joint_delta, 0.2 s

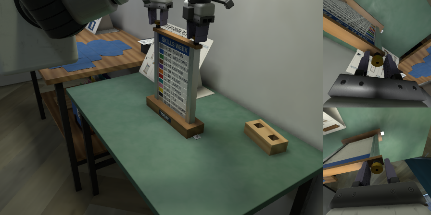R joints 117 30 -120 111 107 -68 76, 475 -118 1088, 0 0 -100, -8 -100 0, 37. L joints 87 35 -83 111 90 -96 -79, 476 118 1087, 0 0 -100, -43 90 0, 37. Torso joints 381. Camera -94 -813 1337, 46 73 -50, 85 -53 1

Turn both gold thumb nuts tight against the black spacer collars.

R481509526502481478210501 L498499505500498496796500
